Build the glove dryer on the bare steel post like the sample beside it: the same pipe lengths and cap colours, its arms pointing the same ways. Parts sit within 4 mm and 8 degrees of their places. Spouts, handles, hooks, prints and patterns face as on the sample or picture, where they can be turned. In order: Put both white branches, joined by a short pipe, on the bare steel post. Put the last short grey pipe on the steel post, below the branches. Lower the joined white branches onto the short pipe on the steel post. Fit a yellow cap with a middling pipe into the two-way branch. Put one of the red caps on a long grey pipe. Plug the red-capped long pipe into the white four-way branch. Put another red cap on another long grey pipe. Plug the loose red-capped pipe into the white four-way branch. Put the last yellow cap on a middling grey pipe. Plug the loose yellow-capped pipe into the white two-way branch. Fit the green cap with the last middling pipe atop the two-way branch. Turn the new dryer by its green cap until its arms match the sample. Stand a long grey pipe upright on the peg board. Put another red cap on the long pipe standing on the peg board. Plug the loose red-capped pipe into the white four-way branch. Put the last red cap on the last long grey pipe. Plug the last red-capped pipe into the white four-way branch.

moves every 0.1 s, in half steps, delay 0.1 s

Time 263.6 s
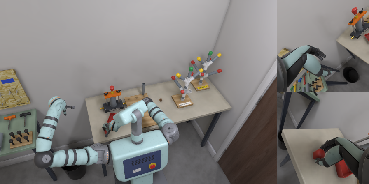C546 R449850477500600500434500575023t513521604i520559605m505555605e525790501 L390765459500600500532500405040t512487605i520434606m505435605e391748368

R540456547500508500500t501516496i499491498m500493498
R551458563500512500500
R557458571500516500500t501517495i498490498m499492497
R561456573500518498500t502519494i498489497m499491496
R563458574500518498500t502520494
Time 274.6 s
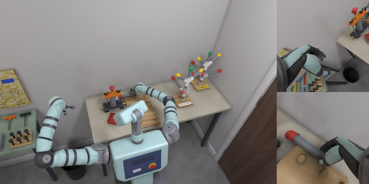C546 R497847578483598496478500597018t513525604i520556605m505556605e567794509 L390765459500600500532500405040t512487605i520434606m505435605e391748368

R548496536500494502500
R548496536502496502500
R548500534502494502500
R547504532500494502500
R542512527500494502500
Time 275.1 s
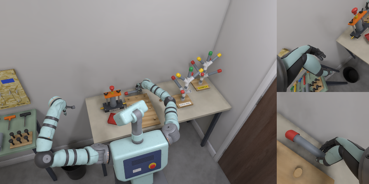C546 R509846588482598495472500596018t513525604i520556605m505556605e569796509 L390765459500600500532500405040t512487605i520434606m505435605e391748368

R533518519500494502500
R519518508
R506512501
hold
hold
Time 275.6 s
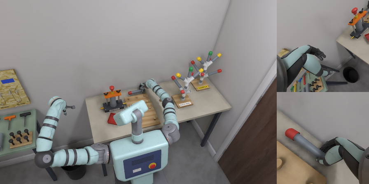C546 R516851593481598493468500595018t513525604i520556605m505556605e565799509 L390765459500600500532500405040t512487605i520434606m505435605e391748368

hold
hold
R503498496t502524491
R503500496t501518494i499491497m500491496
Rt500506498i500497499m500497499
Rt500499500i500501500m500501500
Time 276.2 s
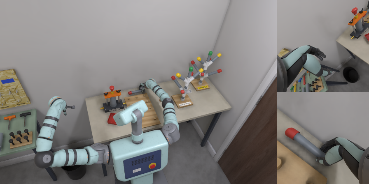C546 R516852594481598493468500595018t513525604i520556605m505556605e565800509 L390765459500600500532500405040t512487605i520434606m505435605e391748368

Rt500499500i500502500m500501500
Rt500499500i500502500m500502500
Rt500498500i500502500m500502500
Rt500493500i500505500m500506500
Rt500492500i500506500m500506500
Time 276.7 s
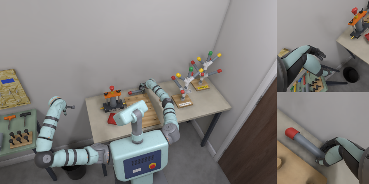C546 R516852594481598493468500595024t513523604i520559605m505559605e565800509 L390765459500600500532500405040t512487605i520434606m505435605e391748368

Ri500504500m500504500
Rt500497500i500501500
R501494496t500498500i500501500m500501500
R497486493502500498500t500497500i500503500m500503500
R491476492503500496500t500497500
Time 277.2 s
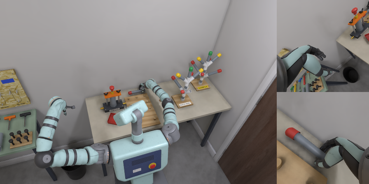C546 R516852594481598493468500595036t513515604i520564605m505564605e565800509 L390765459500600500532500405040t512487605i520434606m505435605e391748368

R470466486504500493500i500502500
R447462479505500487500
R432466474505500485500
R424474471505500485500
R424486471505500485500e435482499
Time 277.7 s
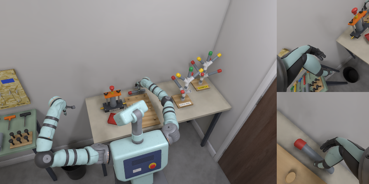C546 R505844590490599497468500595041t512512604i520566605m505567605e562795510 L390765459500600500532500405040t512487605i520434606m505435605e391748368

R432496474505500485500
R455502481504500491500
R478506487
R495504493
R501500496
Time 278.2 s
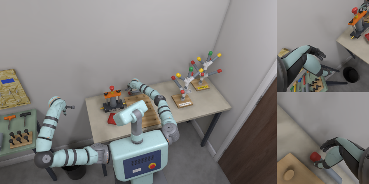C546 R490844585500600500468500595041t512512604i520566605m505567605e550792509 L390765459500600500532500405040t512487605i520434606m505435605e391748368

hold
hold
R504506499500502500500t500501500
R506518501i500499500m500499500
R506522501
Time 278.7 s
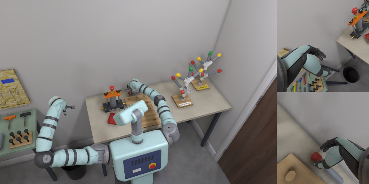C546 R490845585500600500469500595041t512512604i520566605m505567605e549793509 L390765459500600500532500405040t512487605i520434606m505435605e391748368

R504518499500502500500
R503514496
R503510496
R503504496
hold
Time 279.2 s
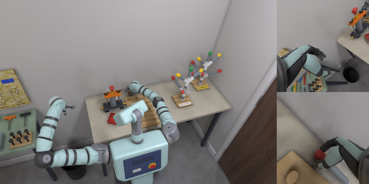C546 R490851585500600500470500595040t513513604i520566605m505566605e547796508 L390765459500600500532500405040t512487605i520434606m505435605e391748368

hold
Rt500505500i500495500m500495500
hold
Rm500495500
Rt500504500i500496500m500495500
Rt500504500i500496500m500495500
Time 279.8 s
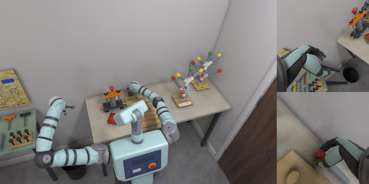C546 R490851585500600500470500595031t513517604i520561605m505561605e547796508 L390765459500600500532500405040t512487605i520434606m505435605e391748368

Rt500504500i500496500m500495500
Rt500499500i500496500m500500499
Rt500503499i500499500m500498499
Rt500505499
Rt501506499m500497500
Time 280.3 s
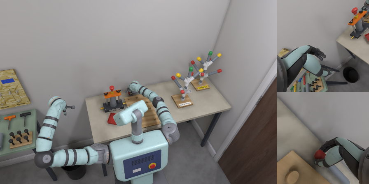C546 R490851585500600500470500595028t513517605i520557605m505559605e547796508 L390765459500600500532500405040t512487605i520434606m505435605e391748368

hold
hold
Ri500498499m500497499
R505494497
R505482497
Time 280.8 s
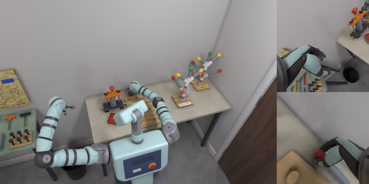C546 R490851585500600500470500595027t513519604i520558605m505559606e547796508 L390765459500600500532500405040t512487605i520434606m505435605e391748368

R507468497
R510458500
R514454501
R518452502
R518454502
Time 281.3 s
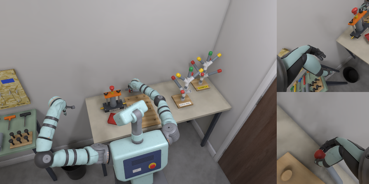C546 R492843586500600500470500595027t513519604i520558605m505558606e550792509 L390765459500600500532500405040t512487605i520434606m505435605e391748368

R522454502
R524456503
R527458505
R529460506
R532464504e514480501
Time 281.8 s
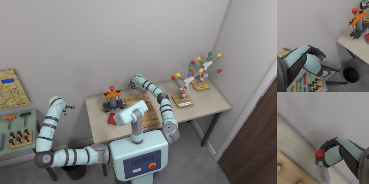C546 R498832588500600500470500595027t513519604i520558605m505558606e555787510 L390765459500600500532500405040t512487605i520434606m505435605e391748368

R535466507t499504499
R537468507
R539472508
R539474508
R539476508
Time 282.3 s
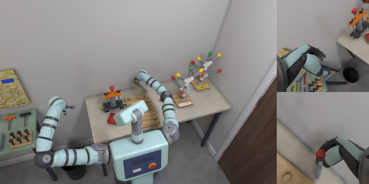C546 R507824590500600500470500595026t513519604i520558605m505559606e561782510 L390765459500600500532500405040t512487605i520434606m505435605e391748368

R541478510
R543480511
R545484509
R547486509
R545490511
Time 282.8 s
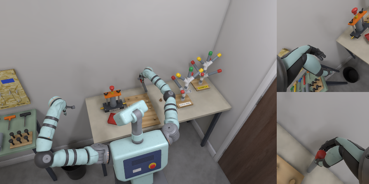C546 R518819594500600500470500595026t513519604i520557605m505559606e567781510 L390765459500600500532500405040t512487605i520434606m505435605e391748368

R545494511
R539496508
R533496507
R520496502
hold
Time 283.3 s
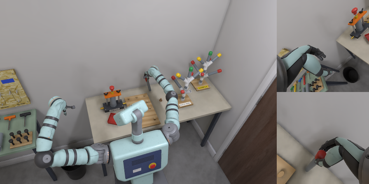C546 R529818597500600500470500595025t513520604i520557605m505559606e570781509 L390765459500600500532500405040t512487605i520434606m505435605e391748368

hold
R501498496
hold
hold
hold
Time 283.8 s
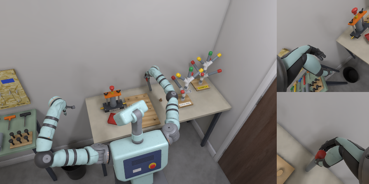C546 R529818597500600500470500595025t513520604i520557605m505559606e571781509 L390765459500600500532500405040t512487605i520434606m505435605e391748368

R501488496
R499480494m500497499
R499466484499500506500t500504500
R498454471498500512500
R494454456499500516500e549482489
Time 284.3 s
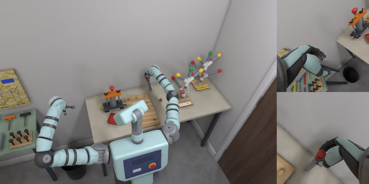C546 R529814596499600500470500595025t513520604i520557605m505559606e572780509 L390765459500600500532500405040t512487605i520434606m505435605e391748368

R491462445498500518500t500505499i499498500m500496499
R486472438498500520500t500506499
R486484438498500522500t500507499m500495499
R490496447496498520500i500498500
R496502460496498518500
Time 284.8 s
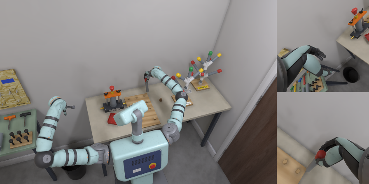C546 R525806582482598499471495595025t513520604i520557605m506558606e588776505 L390765459500600500532500405040t512487605i520434606m505435605e391748368

R496504477498500512500
R498506487t500505499
R499504494t500504499m500496498
hold
Ri500499500
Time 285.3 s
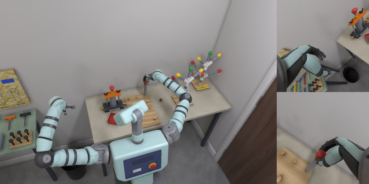C546 R523808576474596497471494595025t513520605i520557605m506558606e594778502 L390765459500600500532500405040t512487605i520434606m505435605e391748368

Rt500505499
hold
hold
hold
hold
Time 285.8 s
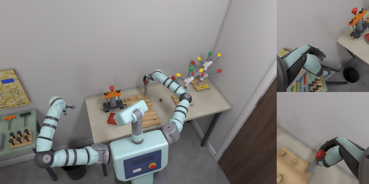C546 R523808576474596497471495595025t513519605i520557605m506558605e594778502 L390765459500600500532500405040t512487605i520434606m505435605e391748368

R502498498497500505500
R502500498496500511500
R502502498496500511500
R502504498498500508500
R503506496
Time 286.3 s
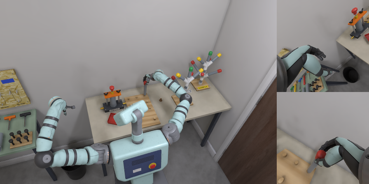C546 R523809576468595495471495596025t513519605i520557605m506558605e595779502 L390765459500600500532500405040t512487605i520434606m505435605e391748368

R501508496
R500508498
R500508498
hold
Rt500506499i500498499m499497500
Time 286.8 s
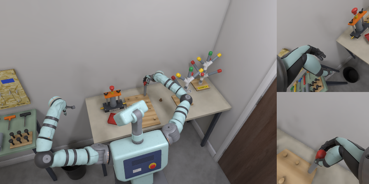C546 R523811576466594495471495596025t513520604i520556605m506558605e596780502 L390765459500600500532500405040t512487605i520434606m505435605e391748368

Rt500507499m499496500
hold
hold
R502498498
R500494498
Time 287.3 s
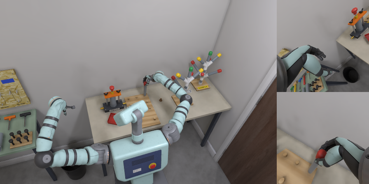C546 R523811576466594495471495596024t513520604i520556605m505558606e596781502 L390765459500600500532500405040t512487605i520434606m505435605e391748368

R498494498
R495496495t500504499i500499500m500496499
hold
hold
R500496498
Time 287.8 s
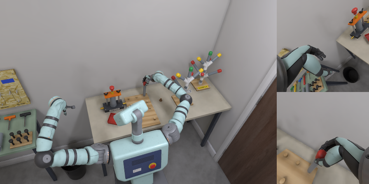C546 R523811576467594495471495596025t513520605i520556605m505558606e595780502 L390765459500600500532500405040t512487605i520434606m505435605e391748368

hold
hold
R504496499
R506496501
R506498501
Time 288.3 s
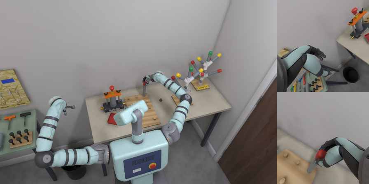C546 R523811576467594495471495596025t513520604i520556605m505558606e595780502 L390765459500600500532500405040t512487605i520434606m505435605e391748368

R502502498
R502502498
R502504498
Rt499505499
Rt499506499i499498500
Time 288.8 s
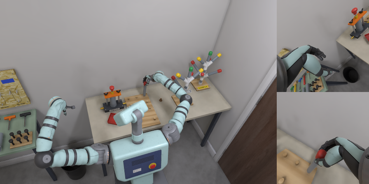C546 R523811576466594495471495596025t513520604i520556605m505558606e595781502 L390765459500600500532500405040t512487605i520434606m505435605e391748368

hold
hold
R502494498
R504490499i500498499
Rt499505499
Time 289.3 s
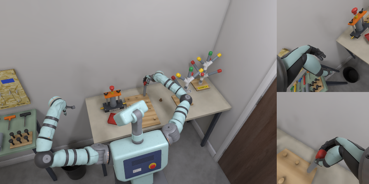C546 R523811576467594495471495596024t512520604i520556605m505558606e595781502 L390765459500600500532500405040t512487605i520434606m505435605e391748368

Ri500499500
R501494496
hold
hold
hold
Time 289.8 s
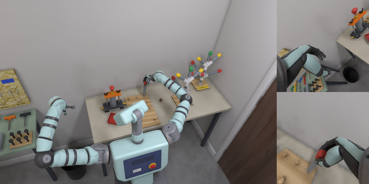C546 R524810576467594495471495596025t512520604i520556605m505558606e595780502 L390765459500600500532500405040t512487605i520434606m505435605e391748368

hold
hold
hold
Rt501504499i500499499
R502496498
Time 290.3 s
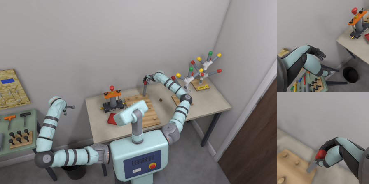C546 R524810576467594495471495596025t512520604i520556605m505558606e595780502 L390765459500600500532500405040t512487605i520434606m505435605e391748368

R504498499
R504498499
R504498499
R504498499
hold
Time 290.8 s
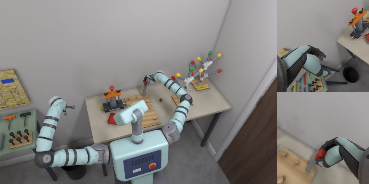C546 R524811576466594495471495596025t513520604i520556605m505558606e596780502 L390765459500600500532500405040t512487605i520434606m505435605e391748368

R502500498
R502502498
R502502498
R500504498
R500506498
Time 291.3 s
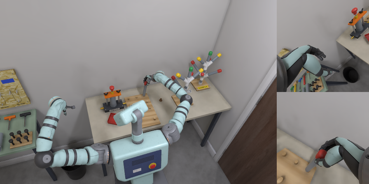C546 R525811577466594495471495596025t513520604i520556605m505558606e596781502 L390765459500600500532500405040t512487605i520434606m505435605e391748368

Rt499506500
Rt499507499i499498500
hold
hold
R500498498
R498494498
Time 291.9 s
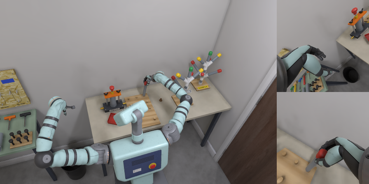C546 R524812577466594495471495596024t513520604i520556605m505558606e596781502 L390765459500600500532500405040t512487605i520434606m505435605e391748368

R491492496
R485490493t499504500i500499500
R482492490
R480494490t500504499
R480500490
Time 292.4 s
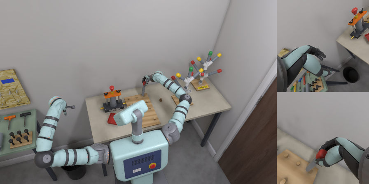C546 R521811575467594495471495596025t512520605i520556605m505558606e594781502 L390765459500600500532500405040t512487605i520434606m505435605e391748368

R482504490
R483510493
R487514493
R493516495
R499516496
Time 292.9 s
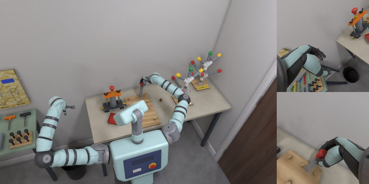C546 R516814574467594495471495596025t512520604i520556605m505558606e592782503 L390765459500600500532500405040t512487605i520434606m505435605e391748368

R500512498
R502506498
hold
Rt500505499
Rt500506499i500498499
Rt500507499
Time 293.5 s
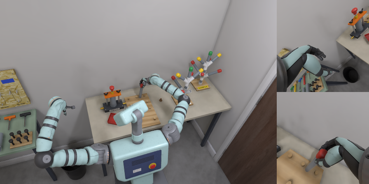C546 R516817574466594495471495596024t512520604i520556605m505558606e593783503 L390765459500600500532500405040t512487605i520434606m505435605e391748368

R500500498m500496498
R496500497500500498500
R495502495501500494500t500506499e489492506
R491502494504500491500
R487502493504500491500
R489502494504500491500
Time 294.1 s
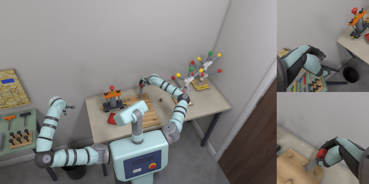C546 R515817573469595496471495596024t513520604i520556605m505558605e591782504 L390765459500600500532500405040t512487605i520434606m505435605e391748368

R493502495504500493500
R497500495
hold
hold
R502498498
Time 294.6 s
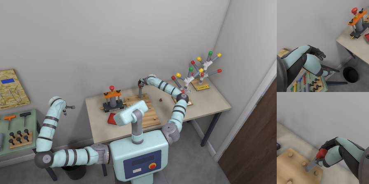C546 R513817572475597498470494595024t513520604i520556605m505558605e589781505 L390765459500600500532500405040t512487605i520434606m505435605e391748368

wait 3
Rt499505499m500497500
Rt500502500i500499500m500499500
Rt500499500i500501500m500501500
Rt500499500
Rt500498500i500502500m500502500
Rt500498500i500503500m500502500
R500496498t500495500i500505500m500505500
Rt500494500i500508500m500506500
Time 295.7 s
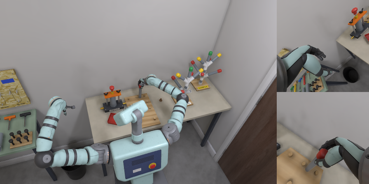C546 R513817572475597498470494595028t512518604i520558605m505560605e590781505 L390765459500600500532500405040t512487605i520434606m505435605e391748368

hold
hold
hold
Ri500501501
hold
R502494498501500494500
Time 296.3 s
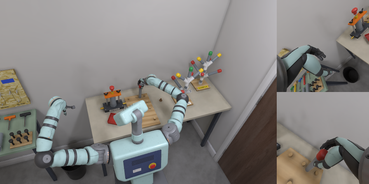C546 R513817572475597498470494595041t512512604i520566605m505566605e589781505 L390765459500600500532500405040t512487605i520434606m505435605e391748368

R502492498501500486500
R500486498500500478500
R501478496502500472500
R501478496503500474500
R502484498502500480500
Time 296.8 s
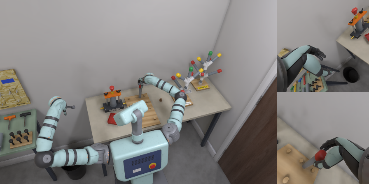C546 R513815572490600499470498595041t512512604i520566606m505566605e585778506 L390765459500600500532500405040t512487605i520434606m505435605e391748368

R502490498500500488500
R502494498
hold
hold
Rt500501500i500499500m500499500
R503500496
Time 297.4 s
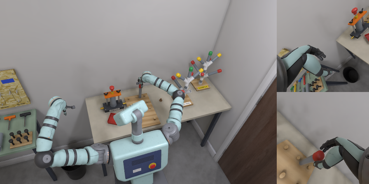C546 R514813572500600500470500595041t512512604i520566606m505566605e582775507 L390765459500600500532500405040t512487605i520434606m505435605e391748368

hold
R502502498t500503500i500497500m500497500
Rt500504500m500498500
R502500498t501510499i500494499m500495499
Rt500504500m500496500
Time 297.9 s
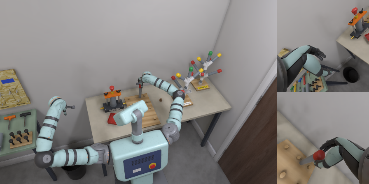C546 R514814572500600500470500595036t513515605i520563606m505564605e582776507 L390765459500600500532500405040t512487605i520434606m505435605e391748368

Rt500507500i500492500m500491500
Rt500503500i500496500m500491500
Rt500499500i500498500m500498500
Rt500508498i499498499m500499499
Rt501516496i499495499m500496498
